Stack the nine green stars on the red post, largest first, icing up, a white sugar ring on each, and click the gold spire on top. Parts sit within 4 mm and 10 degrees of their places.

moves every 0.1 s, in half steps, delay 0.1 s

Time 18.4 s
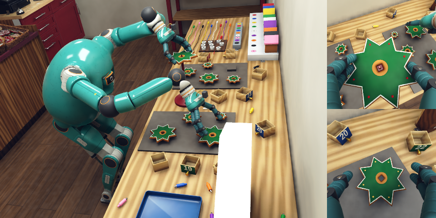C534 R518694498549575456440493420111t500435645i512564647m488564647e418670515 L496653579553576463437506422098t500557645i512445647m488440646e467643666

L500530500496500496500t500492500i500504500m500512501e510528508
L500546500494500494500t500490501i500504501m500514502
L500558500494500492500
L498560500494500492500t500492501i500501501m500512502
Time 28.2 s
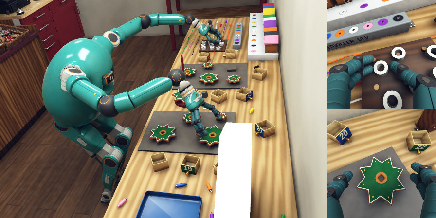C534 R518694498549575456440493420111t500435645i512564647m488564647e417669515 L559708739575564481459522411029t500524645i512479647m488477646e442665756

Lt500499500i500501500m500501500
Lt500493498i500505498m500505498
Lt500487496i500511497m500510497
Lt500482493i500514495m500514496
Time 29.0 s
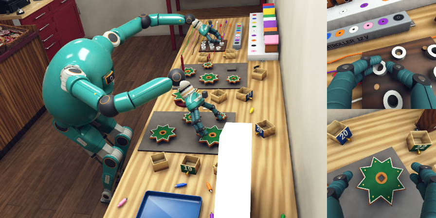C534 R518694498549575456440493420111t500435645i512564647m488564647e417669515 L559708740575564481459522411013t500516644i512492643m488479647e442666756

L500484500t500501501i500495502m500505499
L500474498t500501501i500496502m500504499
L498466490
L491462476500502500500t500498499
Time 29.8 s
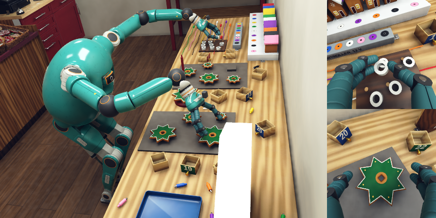C534 R518694498549575456440493420111t500435645i512564647m488564647e417669515 L555695728574564478456522413019t500519645i512486646m488481646e439660757

L463464409500510500500
L463464409500510500500t500499500
L463466407500510502500
L465466407498510502500
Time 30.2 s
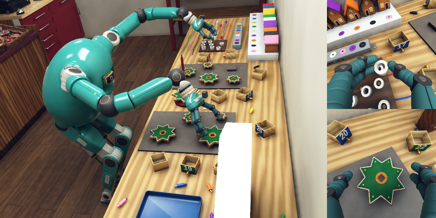C534 R518694498549575456440493420111t500435645i512564647m488564647e417669515 L547687708572564474449523417020t500520646i512485646m488481647e438656757

L465466409498510500500t500499500
L463464409500512500500m500501500
L463464407500512500500e523496481
L465466409500510500500i500499500
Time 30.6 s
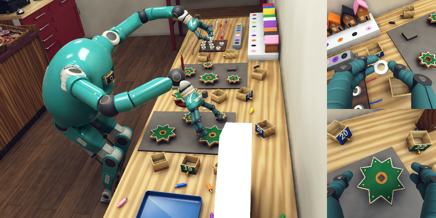C534 R518694498549575456440493420111t500435645i512564647m488564647e417669515 L539680688570564468443522421020t500520646i512485646m488481647e441656755

L465466409500510500500
L465466409500510500500
L463466409498510500500
L463466409498510502500
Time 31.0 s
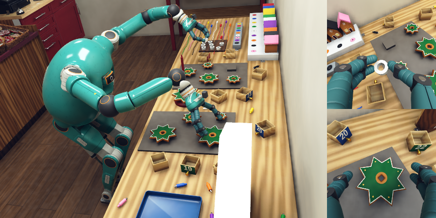C534 R518694498549575456440493420111t500435645i512564647m488564647e417669515 L531672667567564463437522425021t500520646i512484646m488480647e449656748

L463464409500510500500
L463466407500510500500
L465466409500510500500
L465466409500512500500
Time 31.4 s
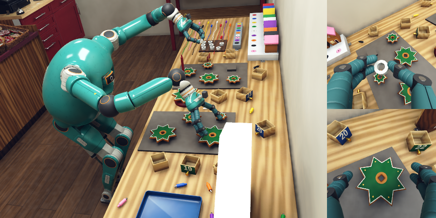C534 R518694498549575456440493420111t500435645i512564647m488564647e417669515 L522664647564564457432522430021t500520646i512484646m488480647e458656737

L465466409500510500500
L463466409500510500500e532476429
Re498506500 L463466409500510500500
L463466409500510500500
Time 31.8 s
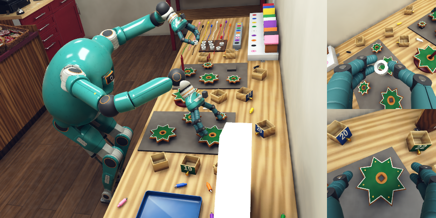C534 R518694498549575456440493420111t500435645i512564647m488564647e417669515 L514656627561564453426522436021t500520646i512484646m488480647e466653722

L463468409500510500500
L463462409498510500500
L465466409498510500500
L465468411500510500500
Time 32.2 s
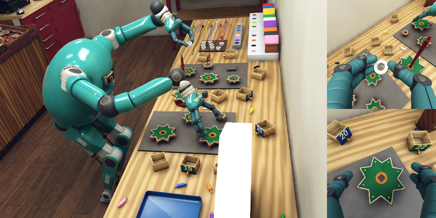C534 R518694498549575456440493420111t500435645i512564647m488564647e418670515 L506649606556564448422522442021t500520646i512484646m488480647e471648704

L467472415500508500500
L467476419
L472486431500504500500
L476496443
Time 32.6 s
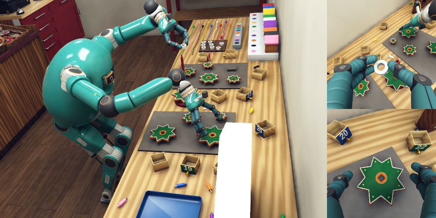C534 R518694498549575456440493420111t500435645i512564647m488564647e418670515 L498643588554564446419522446021t500520646i512484646m488480647e470642686

L483504459
L489510474
L496512488
L500510496
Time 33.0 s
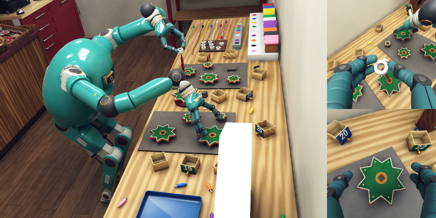C534 R518694498549575456440493420111t500435645i512564647m488564647e418670515 L495644580553564445419522446021t500520646i512484646m488480647e469641678

L500506500
hold
hold
hold
R500504500 L502504500
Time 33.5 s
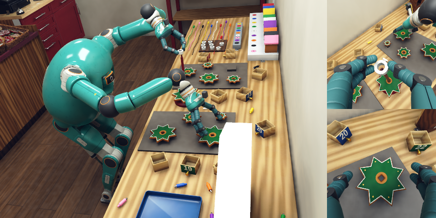C534 R518694498549575456440493420111t500435645i512564647m488564647e417670515 L495646579553564445418522446021t500520646i512484646m488480647e469641678

R500512498 L502506500
R502520498500498500500 L504510500
R502526498 L504514502
R502530498 L502518502
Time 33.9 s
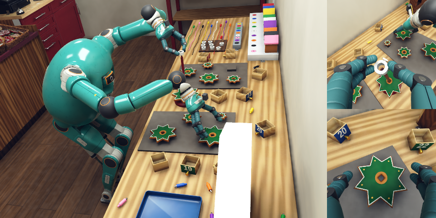C534 R518697497549575457441493420111t500435645i512564647m488564647e417671515 L496647579553564445418522446021t500520646i512484646m488480647e470642678

R502532498 L500522500
R500528498 L500532500
R500524498 L500542500
R500518500500500502500 L500556500
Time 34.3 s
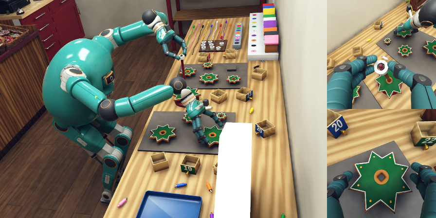C534 R518704497550575457441493420111t500435645i512564647m488564647e416674515 L496653580553564445418522447021t500520646i512484646m488480647e471645679

R500510500 L502568500
R500504500 L502572500
L500572500
L500574500
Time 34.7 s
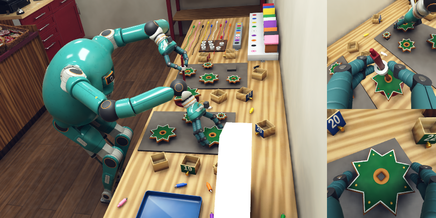C534 R518706497549576457441492420111t500435645i512564647m488564647e416675515 L496668580553564445418522447021t500520646i512484646m488480647e472653681

L500574500
L500574500500498500500
L500574500
L500570500
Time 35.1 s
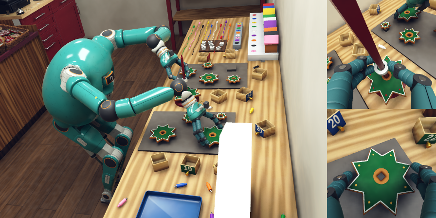C534 R518706497549576457441492420111t500435645i512564647m488564647e416675515 L496685580554564445419522446021t500520646i512484646m488480647e473662683

L500566500
L500554500
L500538500
L500522500
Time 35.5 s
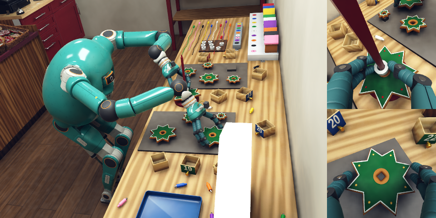C534 R518706497549576457441492420111t500435645i512564647m488564647e416675515 L496698580554564445419522446021t500520646i512484646m488480647e473671684

L500512500
hold
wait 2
Rt500510500i500492500m500492500 L500502500m500501500
Rt500512500i500489500m500489500 Lt500501500m500501500
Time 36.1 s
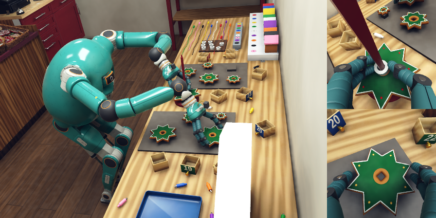C534 R518706497549576457441492420111t500435645i512564647m488564647e416675515 L496700580554564445419522446021t500520646i512484646m488480647e473673685

Rt500507500i500498500m500498500 Lt500502500i500498500m500498500
Rt500503501i500499501m500499501 Lt500503500i500497500m500497500
Rt500510501i500494501m500493501 Lt500504500i500495500m500495500
Rt500519500i500486501m500485501 L500498500t500508500i500490500m500492500
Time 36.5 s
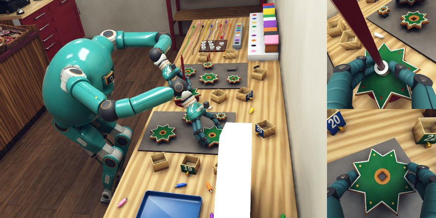C534 R518706497549576457441492420097t500444646i512558647m488558647e416675515 L496700580554564446419522446024t500522646i512483646m488479647e473673685

Ri500487501 L500494500m500494499
Rt500518499i500488500m500481500 L496488504
Rt500518499m500477500 L488482512i500497500
Rt500519499i500493499m500475500 L479476523
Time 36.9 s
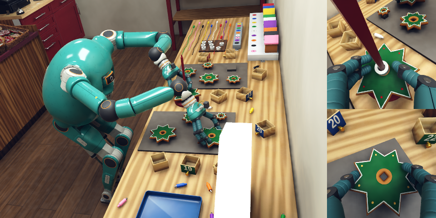C534 R518706497549576457441492420085t500450646i512545648m488558647e416675515 L496699580554564446419522446039t500529646i512474646m488472647e473672685

Rt500518499i500496499m500479500 L471474539
Rt500513499i500502499m500484500 L468476553
R500498500t500509500i500506500m500487501 L476480565
R500492500t500505500i500507500m500488501 L486480572
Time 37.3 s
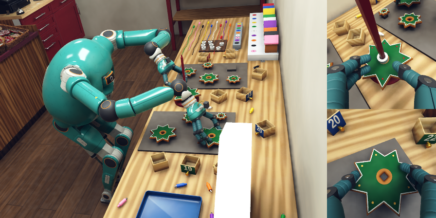C534 R518706497549576457441492420083t500450646i512543647m488558646e416675515 L490694588554564445419522446040t500530646i512473646m488472646e474669692

R500484500t500502500i500508500m500489501 L494482578e490480576
R500480500t500501500i500509500m500490501 L500486574
R500478500t500501500m500492501 L502490556
R500480500i500501500m500492501 L501494536
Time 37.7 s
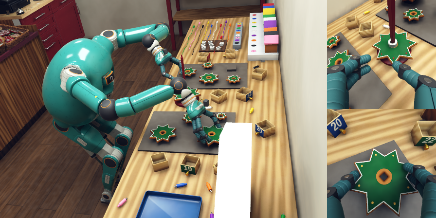C534 R518703497549576457441492420089t500448646i512550647m488558646e417674515 L488690604554564445419522446040t500530646i512472646m488472646e472666708

R500484500t500506500i500496500m500489501 L500498516500500500500
R500490500t500511500i500493500m500486501
R500494500t500516500i500489500m500482501
Rt500516500i500492500m500481501
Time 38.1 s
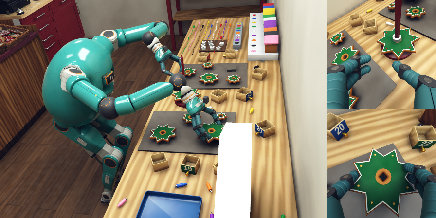C534 R518700497549576457441492420088t500448645i512549647m488557646e417672515 L488689609554564445419522446040t500530646i512472646m488472646e471665713

Rt500514500i500497500m500484501
Rt500510500i500504500m500487501
R500498500t500506500i500508500m500490501 L502498502
R498490504500496500500t500504500i500508500m500491501 L506500510
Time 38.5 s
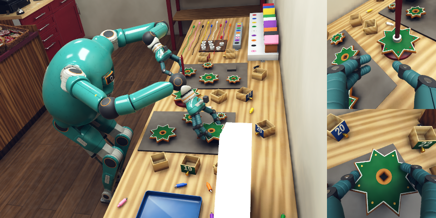C534 R518699497549576457441492420085t500449646i512544647m488558646e417672515 L488689609554564445419522446040t500530646i512472646m488472646e471665713

R496476510500490500500t500502500m500492501 L513500522500496500500
R493456518500484500500t500502500 L523502539500492500500
R491436524500478500500t500504500i500499500m500491501 L536502559500490500500
R489420530500470500500t500507500i500496500m500488501 L544504575500486500500
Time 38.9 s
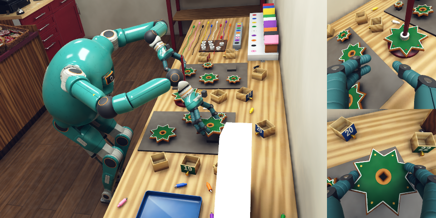C534 R517692500553576461449492415090t500447645i512551647m488557647e416670514 L492689616556564448421522443040t500530646i512472646m488472646e469665718

R489410536500466500500t500512500i500493500m500485501 L551504582500484500500
R489406536500466500500t500514500i500492500m500484501 L553506584500484500500e462484569
R489408538502466500500t500513500i500495500 L553504586500484500500
R487406536502464500500t500510500i500501500m500487501 L553504586500484500500
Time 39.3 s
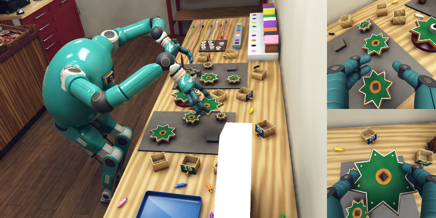C534 R515673508561576476472492404085t500449645i512544647m488557647e413662512 L504690634562564454428522434040t500530646i512472646m488472646e462663733

R487408536500464500500t500507500i500505500m500489501 L553504586500484500500
R489408536500466500500t500505501i500506500m500491501 L553504586500484500500
R489408536500466500500t500503501i500506500m500492501 L555506586500484500500
R489408538500466500500t500502500m500493500 L555504586502484500500
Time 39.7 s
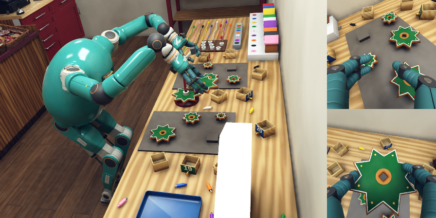C534 R512652517565576493498493400088t500448646i512548647m488557647e414653514 L516691653567564462437521425040t500530646i512472646m488472646e453660745

R489416540500466500500t500503500i500501500 L553504586502482500500
R485436548500466500500t500507500i500497500m500490501 L553504584500482500500
R484462557500466500500t500511500i500495500m500488501 L553504584500484500500
R480494569500464500500t500511500i500494500m500487501 L553504586500484500500e477484517
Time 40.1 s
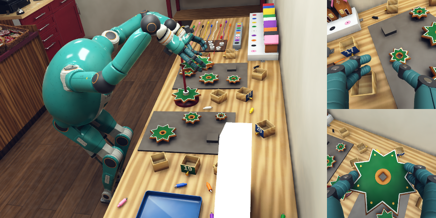C534 R509636527564576510524493403089t500447646i512549647m488556646e417643519 L528692673571564471447522418040t500530646i512472646m488472646e446658751

R478518579500464500500t500511500i500497500 L553504586500484498500
R476532581500468500500t500509500i500499500m500488501 L553504584500484498500
R477532583502470500500t500507500i500503500m500490501 L553504584500484500500
R479528583502474500500t500505500i500504500m500491501 L555504586500482500500
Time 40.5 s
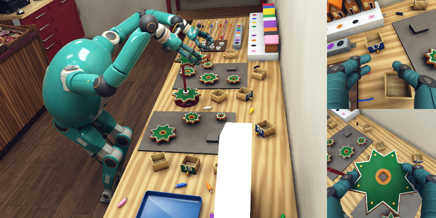C534 R505640545560576526548492413086t500448645i512546647m488557646e418647518 L540693692574564480457522412040t500530646i512472646m488472646e442656754

R478518581500482500500t500504501i500505500m500492501e514524506 L553506584500482500500
R478508575500490500500t500503501m500493501 L551508582500486500500
R480500571t500503500i500501500 L551508580500488500500
R480498569500498502500t500507500i500497500m500490501 L546514575500490500500
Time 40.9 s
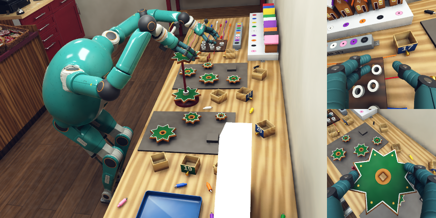C534 R500643562556575533558492419090t500447646i512551647m488557646e420652519 L552694711576564488468521408040t500530646i512472646m488472646e442657754

R482496567t500511500i500494500m500487501 L542518567502492500500
R484500559t500514500i500493500m500485501 L534520557
R485504548t500513500 L527520545
R491510534t500510500i500499500m500487501 L519514529
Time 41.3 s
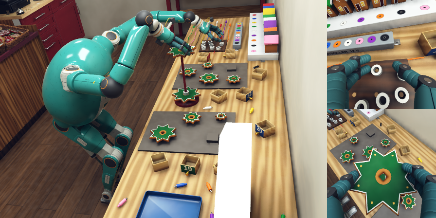C534 R496643576556576533558492419086t500448646i512545647m488557646e423652522 L560698725576565492472522407040t500530646i512472646m488472646e445660753

R495514518t500507500i500503500m500489501 L513508518
R498512506t500505500i500505500m500491501 L506504508
R500508500t500504500i500506500m500492501
R500504500t500503500m500493500
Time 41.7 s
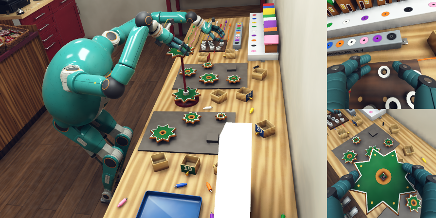C534 R495645580556576534559493419087t500448645i512548647m488557647e424653523 L563700728576564492472522407040t500530646i512472646m488472646e446662752

Rt500502500
Rt500505501i500499500m500491501
Rt500507500i500498500m500490501
Rt500509500i500496500m500489501
R502502500500500502500t500511500i500495500m500488501 L498504500
